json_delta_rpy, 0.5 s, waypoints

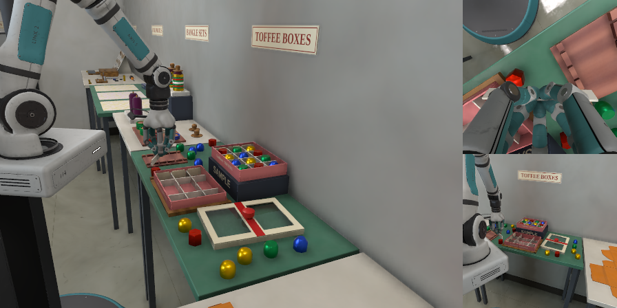R 316 288 77, 0 1 -100, 84 54 0, 5, tips 0 -13 146, 11 -4 146, 6 8 147, -5 7 147, -10 -3 148. Base. Camera 631 -783 473, -6 94 -34, 100 8 3

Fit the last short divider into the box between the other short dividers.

{"arm": {"position": {"x": 72.4, "y": -85.8, "z": 0.1}, "rotation": {"roll": -0.5, "pitch": -0.2, "yaw": -33.8}, "grip": 0.00, "thumb": {"thumb_x": 0.0, "thumb_y": 8.7, "thumb_z": -4.8}, "index": {"index_x": -12.5, "index_y": 6.5, "index_z": -7.5}, "middle": {"middle_x": -11.5, "middle_y": -15.5, "middle_z": -12.5}, "ring": {"ring_x": 10.1, "ring_y": -13.2, "ring_z": -10.8}, "little": {"little_x": 19.1, "little_y": 4.7, "little_z": -12.1}}, "base": {"forward": 0.1, "left": 0.1, "turn_left": 0.0}}
